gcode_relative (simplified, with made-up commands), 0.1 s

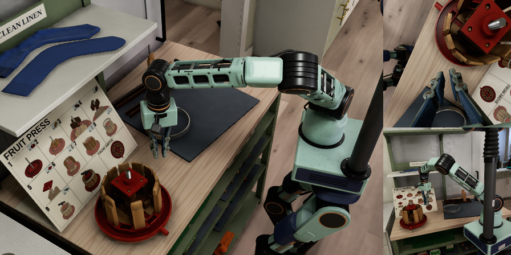R 500 268 180, 3 1 -100, 87 50 3, 14. Base. Camera 155 1094 1108, 21 -70 -68, -96 -28 0

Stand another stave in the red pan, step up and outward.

G91 G1 X3.5 Y-22.9 Z-0.9 A0.3 B-0.4 C-2.2 S13.3
